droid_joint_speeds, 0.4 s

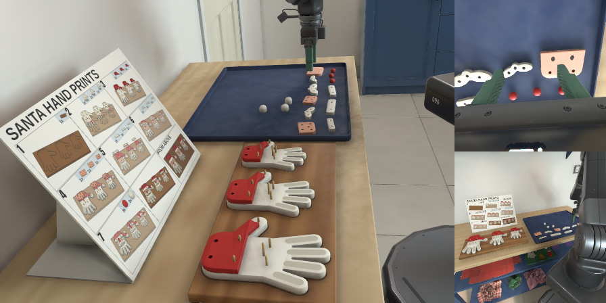R joints 55 55 78 0 47 -27, 323 -492 55, 0 0 -100, -47 -88 -1, 77. Torso joints 455. Base. Camera 837 841 497, -14 -88 -46, -97 21 -10

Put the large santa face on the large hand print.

[0.19, 0.14, -0.20, -0.01, 0.06, -0.17, 0.30, 0.000, 0.000, 0.000, 0.000]
